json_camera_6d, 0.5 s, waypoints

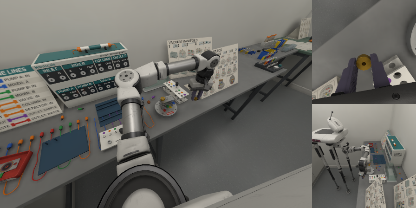R 234 -36 617, 0 71 71, -99 8 -8, 24. Base. Camera 505, 0 -70 -71
{"arm": {"position": [0.234, -0.036, 0.617], "rotation": [0.113, 0.704, -0.701, -0.994, 0.080, -0.080], "gripper": 0.024}, "base": [0.000, 0.000, 0.000]}

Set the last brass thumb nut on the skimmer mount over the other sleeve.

{"arm": {"position": [0.217, -0.063, 0.590], "rotation": [0.784, 0.436, -0.441, -0.621, 0.557, -0.552], "gripper": 0.000}, "base": [0.000, 0.000, 0.000]}
